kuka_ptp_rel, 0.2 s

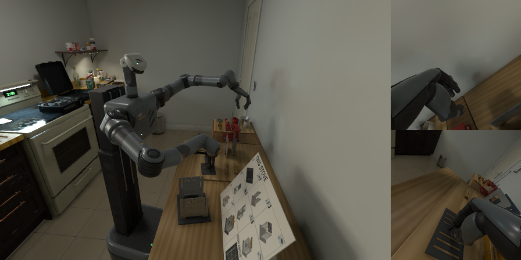R joints 64 43 -71 104 95 -53 -37, 485 49 31, 0 0 -100, -19 98 0, 0, tips 16 39 123, 24 51 125, 6 54 124, -13 47 121. L joints 80 92 -66 104 80 -68 47, 633 373 320, 2 -2 -100, -98 -19 -2, 28, tips 17 -24 123, 25 -69 125, 6 -69 125, -15 -70 121. Torso joints 668. Camera 667 -893 710, -25 87 -42, 96 28 2

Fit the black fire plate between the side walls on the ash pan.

R: PTP_REL {A1 0.32, A2 0.22, A3 0.41, A4 0.30, A5 0.31, A6 -0.44, A7 0.28}
R: SET_index({index_x -0.1, index_y -1.0, index_z -0.3})
R: SET_middle({middle_x 0.0, middle_y -1.1, middle_z 0.2})
L: GRIP(27.7)
